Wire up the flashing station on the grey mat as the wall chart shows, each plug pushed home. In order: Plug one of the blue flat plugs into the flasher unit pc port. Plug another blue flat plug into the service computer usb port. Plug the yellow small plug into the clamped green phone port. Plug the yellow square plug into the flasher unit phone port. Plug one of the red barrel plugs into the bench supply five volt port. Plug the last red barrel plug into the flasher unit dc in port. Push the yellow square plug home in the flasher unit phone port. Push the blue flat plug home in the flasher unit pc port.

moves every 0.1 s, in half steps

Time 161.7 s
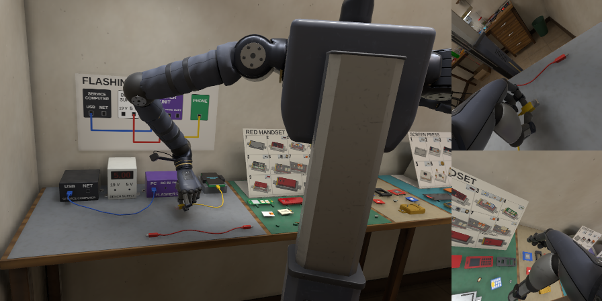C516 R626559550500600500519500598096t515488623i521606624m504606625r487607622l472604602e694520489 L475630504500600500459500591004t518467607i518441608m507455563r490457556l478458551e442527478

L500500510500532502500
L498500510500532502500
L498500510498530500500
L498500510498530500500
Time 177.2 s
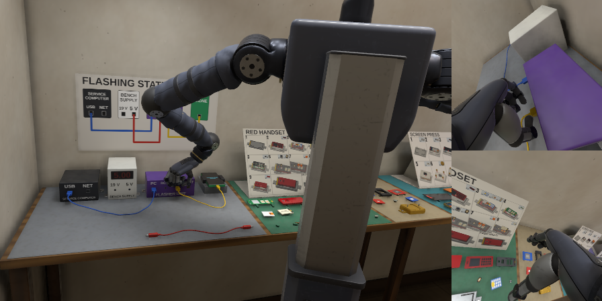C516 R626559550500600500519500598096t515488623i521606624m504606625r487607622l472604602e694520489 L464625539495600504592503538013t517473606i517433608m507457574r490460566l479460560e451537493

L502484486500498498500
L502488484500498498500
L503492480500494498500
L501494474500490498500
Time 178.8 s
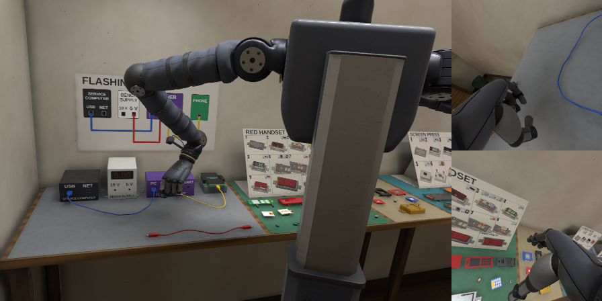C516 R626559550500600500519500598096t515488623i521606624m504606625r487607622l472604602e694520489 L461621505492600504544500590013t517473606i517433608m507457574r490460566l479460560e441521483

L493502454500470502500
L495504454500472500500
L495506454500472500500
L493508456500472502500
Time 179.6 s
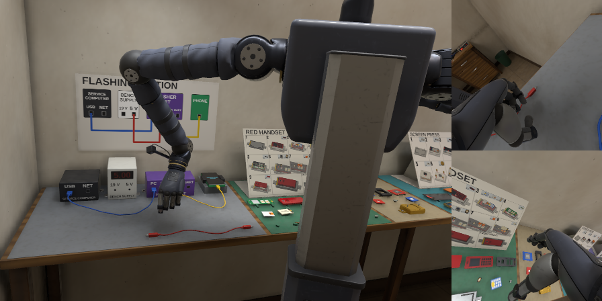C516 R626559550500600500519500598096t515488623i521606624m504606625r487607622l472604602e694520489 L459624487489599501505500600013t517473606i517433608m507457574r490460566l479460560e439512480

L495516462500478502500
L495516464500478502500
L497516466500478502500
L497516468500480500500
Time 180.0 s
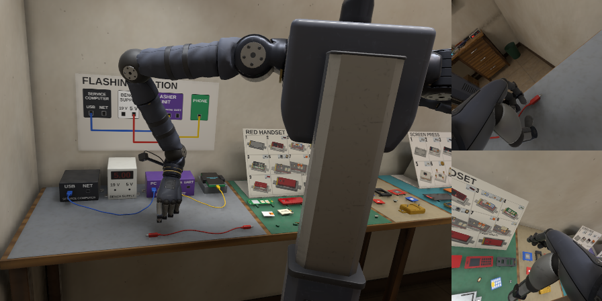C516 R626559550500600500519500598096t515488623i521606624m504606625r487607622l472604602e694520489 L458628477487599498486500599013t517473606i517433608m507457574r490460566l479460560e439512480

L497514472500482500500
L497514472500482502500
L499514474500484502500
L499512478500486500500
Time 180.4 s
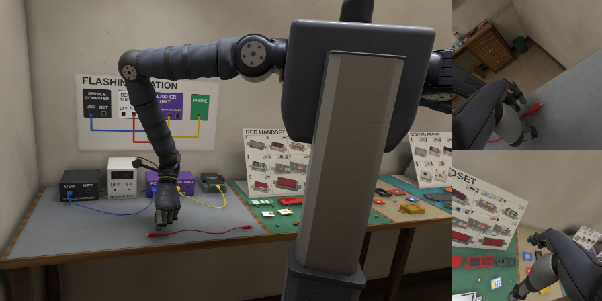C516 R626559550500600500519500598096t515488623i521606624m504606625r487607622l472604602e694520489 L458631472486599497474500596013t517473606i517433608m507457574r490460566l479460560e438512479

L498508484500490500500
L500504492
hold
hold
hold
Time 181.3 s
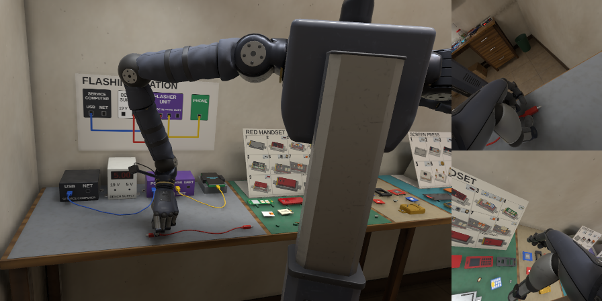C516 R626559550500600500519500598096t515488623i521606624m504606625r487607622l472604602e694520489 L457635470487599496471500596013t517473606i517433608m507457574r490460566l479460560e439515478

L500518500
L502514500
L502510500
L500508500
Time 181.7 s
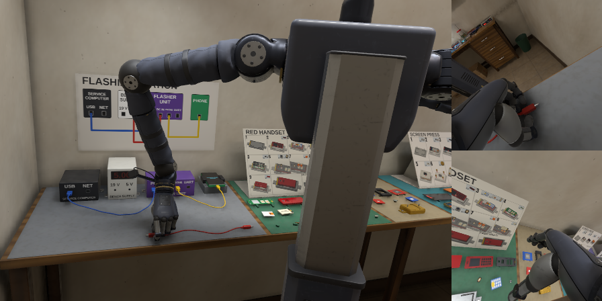C516 R626559550500600500519500598096t515488623i521606624m504606625r487607622l472604602e694520489 L457639470487599495471501596013t517473606i517433608m507457574r490460566l479460560e439519477

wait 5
L500502500
hold
hold
Lt500499500
hold
Li500501500
hold
hold
Lt500495500i501505500
hold
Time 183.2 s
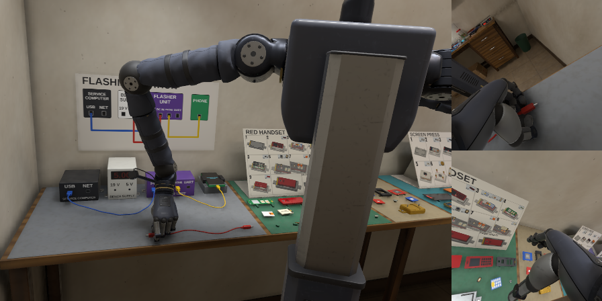C516 R626559550500600500519500598096t515488623i521606624m504606625r487607622l472604602e694520489 L457639470487599495471501596011t517472606i518435608m507457574r490460566l479460560e440519477

Li500505500
Li500505500
Lt500498500i500505500
Lt500498500i501505500
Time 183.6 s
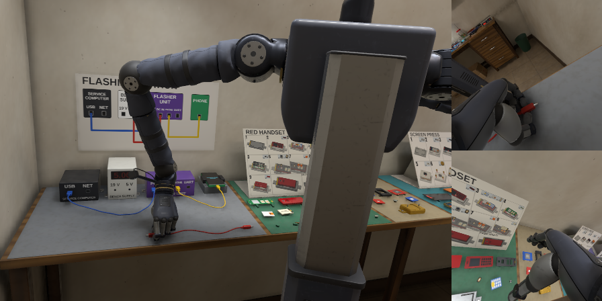C516 R626559550500600500519500598096t515488623i521606624m504606625r487607622l472604602e694520489 L457639470487599495471501596004t517468606i518441608m507457574r490460566l479460560e440519477

L498502500t500497500i501505500
Lt500496500i500503500
Lt500499499i500501499
Lt501498498i501503497m500500497r500500498l500500498
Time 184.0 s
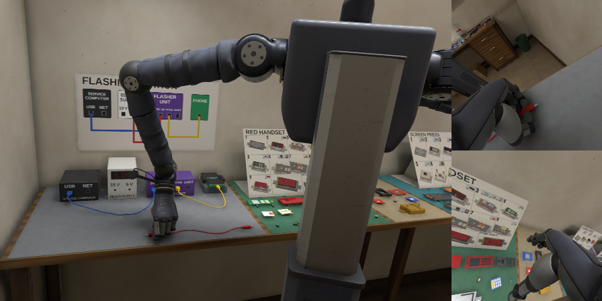C516 R626559550500600500519500598096t515488623i521606624m504606625r487607622l472604602e694520489 L457639470487599495471501596001t517466606i518443608m507457574r490460566l479460560e440519477

Lr500500497
Lt501497499i501504499m500500497l500500497
Li500504499m500500497r500500497
Lt500498499m500500497r500500497l501500498
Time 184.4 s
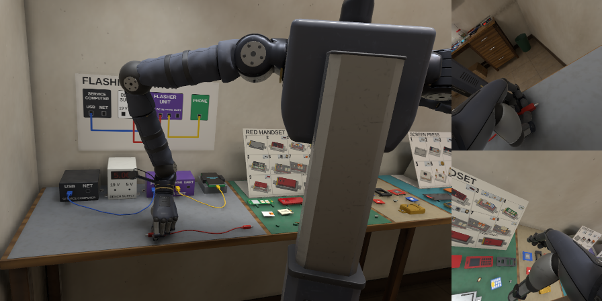C516 R626559550500600500519500598096t515488623i521606624m504606625r487607622l472604602e694520489 L457639470487599495471501596001t518466606i519443608m507456570r490460563l479460557e440519477

L500502500m500500497r500500497l501499498
hold
Lm500500497r500499498l500500498
hold
Lm500499498r499499498l500499498
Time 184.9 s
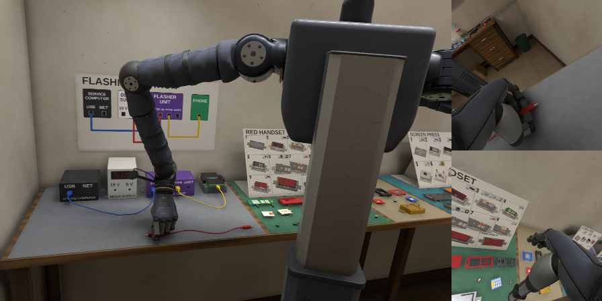C516 R626559550500600500519500598096t515488623i521606624m504606625r487607622l472604602e694520489 L456639470487599495471501596001t518466606i519443608m507456565r491460559l479460553e440519477

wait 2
Lt500493497i501508496m500500501r500499500
Lt501487493i503513492
Lt502484491i504516490m500500499r500499499
Lr500499499l500500499
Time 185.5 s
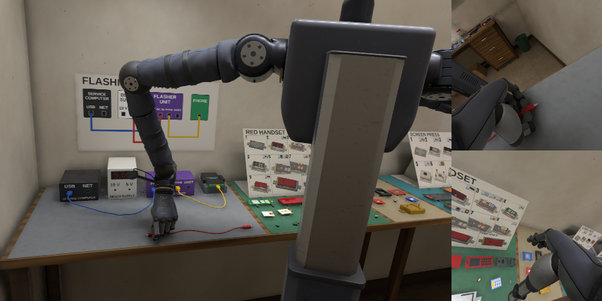C516 R626559550500600500519500598096t515488623i521606624m504606625r487607622l472604602e694520489 L456639470487599495471501596001t518466606i519444608m507456565r490458558l479459552e440519477

L500496500t502483490i504517489
L502492500r500499499
L500486500m500499499
L500484500
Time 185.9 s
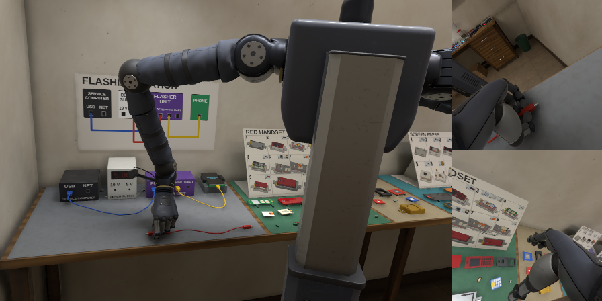C516 R626559550500600500519500598096t515488623i521606624m504606625r487607622l472604602e694520489 L457638470487599495471501596001t518466606i519444608m507455564r490457557l478459551e439518477

L500484500
L500486500
L498488500500502500500
L498488502500504500500
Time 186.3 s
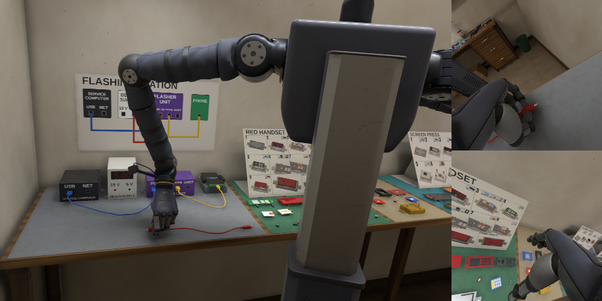C516 R626559550500600500519500598096t515488623i521606624m504606625r487607622l472604602e694520489 L456635470487599496471500596001t518466606i519444608m507455563r490457556l478459551e439515478

L496488504500506500500
L492490508500510500500
L488490512500516500500
L486490514500520500500
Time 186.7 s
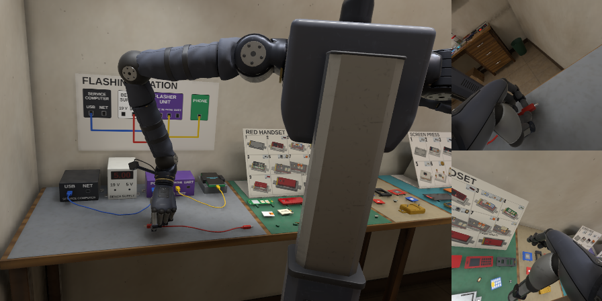C516 R626559550500600500519500598096t515488623i521606624m504606625r487607622l472604602e694520489 L455632471487599497479500598001t518466606i519444608m507455563r490457556l478459551e439513479

L481490517500524500500
L479490519502528502500
L477490523502532502500
L475490525500534500500
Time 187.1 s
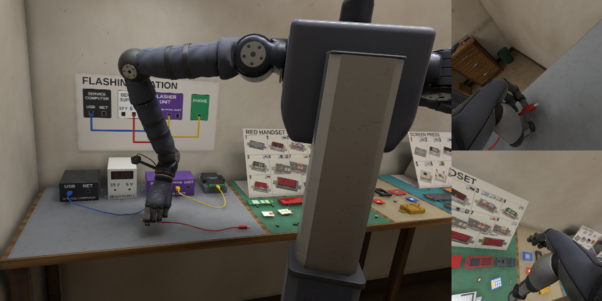C516 R626559550500600500519500598096t515488623i521606624m504606625r487607622l472604602e694520489 L450630476486599500500500600001t518466606i519444608m507455563r490457556l478459551e438511479

L473492527500536500500
L471492527500536500500
L473492527500536500500
L475494527500538502500
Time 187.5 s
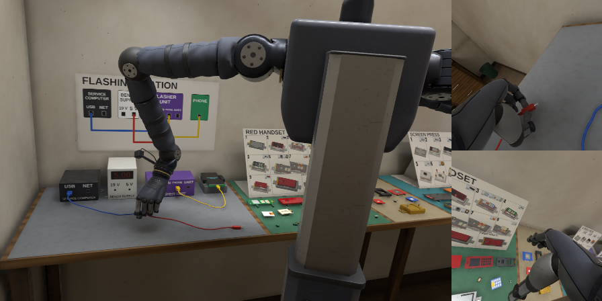C516 R626559550500600500519500598096t515488623i521606624m504606625r487607622l472604602e694520489 L444628482487599504528500596001t518466606i519444608m507455563r490457556l478459551e438510480

L477496527502536502500
L477498525500532500500
L479500523500530500500
L483502524500528500500
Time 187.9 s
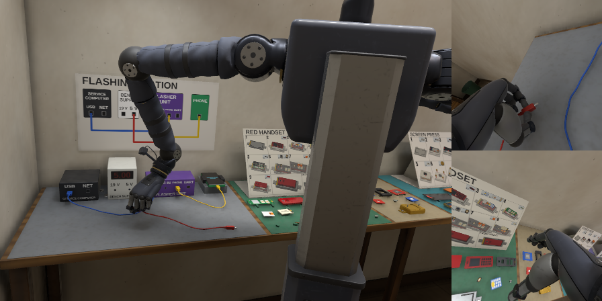C516 R626559550500600500519500598096t515488623i521606624m504606625r487607622l472604602e694520489 L439628488488599507551500586001t518466606i519444608m507455563r490457556l478459551e438510480

L483500524500528500500
L483500526502528500500
L483500524502526502500
L485500524500526502500
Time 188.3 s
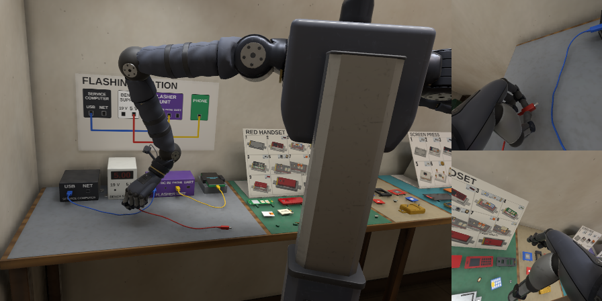C516 R626559550500600500519500598096t515488623i521606624m504606625r487607622l472604602e694520489 L435628493490599510568500573001t518466606i519444608m507455563r490457556l478459551e438510480

L485502524500526500500
L485502524500526500500
L487502522500524500500
L487502522500524500500
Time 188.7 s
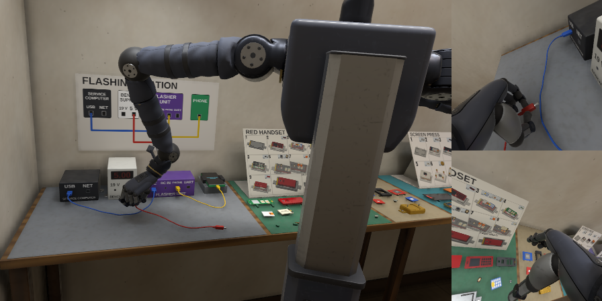C516 R626559550500600500519500598096t515488623i521606624m504606625r487607622l472604602e694520489 L432628499492599512581500558001t518466606i519444608m507455563r490457556l478459551e438510480

L489502520502522500500
L489504520502522500500
L489504518500520502500
L491504518500518500500
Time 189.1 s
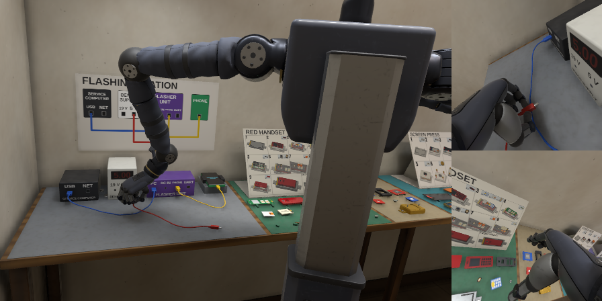C516 R626559550500600500519500598096t515488623i521606624m504606625r487607622l472604602e694520489 L429629503494599513590500544001t518466606i519444608m507455563r490457556l478459551e439511480

L491502518500518500500
L492502516500518500500
L494504514500516500500
L494504512500512500500
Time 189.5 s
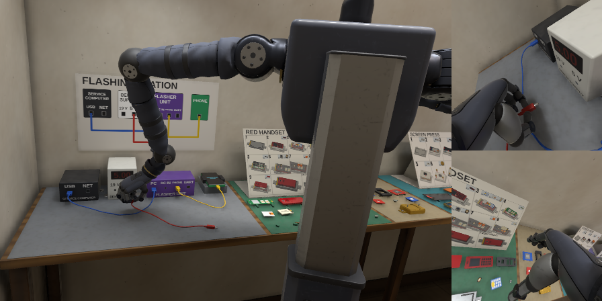C516 R626559550500600500519500598096t515488623i521606624m504606625r487607622l472604602e694520489 L428630507496599514594500533001t518466606i519444608m507455563r490457556l478459551e439511480

L496502508
L498500502502502500500
L500500500
hold
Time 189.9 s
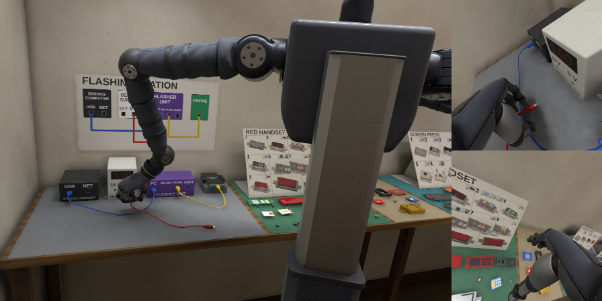C516 R626559550500600500519500598096t515488623i521606624m504606625r487607622l472604602e694520489 L427630508496599514596499529001t518466606i519444608m507455563r490457556l478459551e439511480

Lt501483490i504517488
hold
L500500502
L498500508498500500500
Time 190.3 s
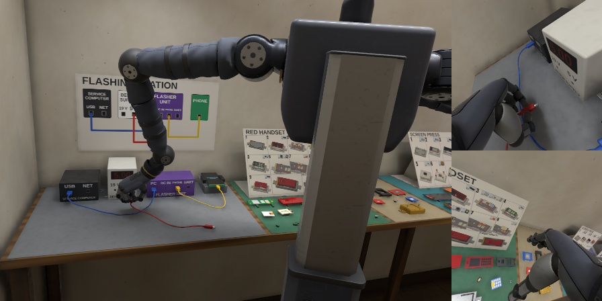C516 R626559550500600500519500598096t515488623i521606624m504606625r487607622l472604602e694520489 L427630508496599514596500529001t518466606i519444608m507455563r490457556l478459551e439511480

L496500516
L491500524
L489500528498502502500
L489500532
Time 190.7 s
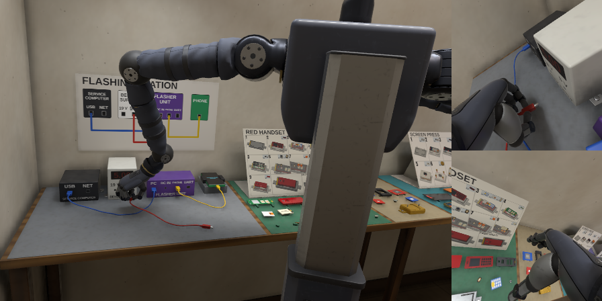C516 R626559550500600500519500598096t515488623i521606624m504606625r487607622l472604602e694520489 L425630512496599513596500529001t518466606i519444608m507455563r490457556l478459551e439513480

L489500532498500500500
L487500532498500500500
L489500530498502502500
L491500524
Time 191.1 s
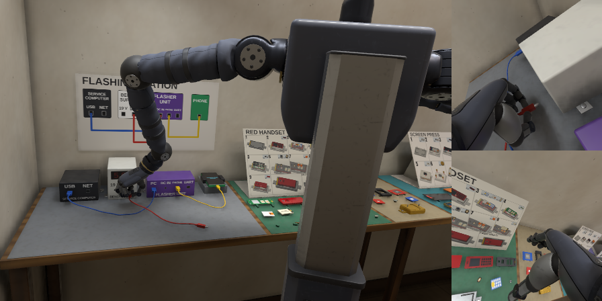C516 R626559550500600500519500598096t515488623i521606624m504606625r487607622l472604602e694520489 L423631520495599511596501528001t518466606i519444608m507455563r490457556l478459551e440516480

L493500518498500500500
L496500510
L500500504
hold
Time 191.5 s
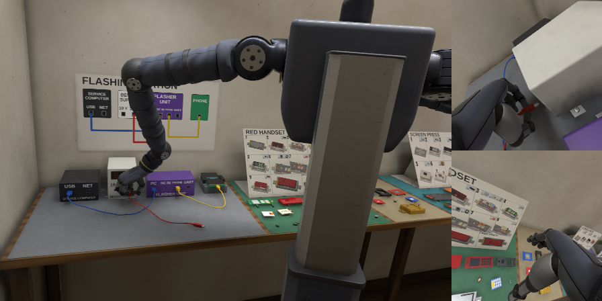C516 R626559550500600500519500598096t515488623i521606624m504606625r487607622l472604602e694520489 L422631522495599510596502528001t518466606i519444608m507455563r490457556l478459551e440518481

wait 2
L498500502
L498500506502498500500
L498500508502496500500
L498498508502494500500
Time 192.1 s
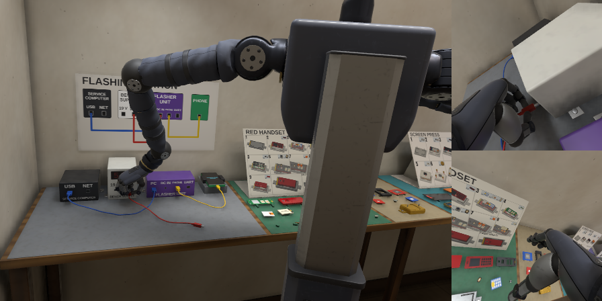C516 R626559550500600500519500598096t515488623i521606624m504606625r487607622l472604602e694520489 L421631523495599511596501529001t518466606i519444608m507455563r490457556l478459551e440518481

L498498508
L498500508500498502500
L500500504500498502500
hold
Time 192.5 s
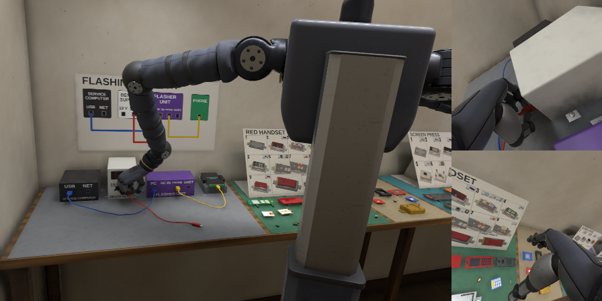C516 R626559550500600500519500598096t515488623i521606624m504606625r487607622l472604602e694520489 L421631525494599511595502532001t518466606i519444608m507455563r490457556l478459551e440519481

hold
hold
L500500502
hold
L500500504
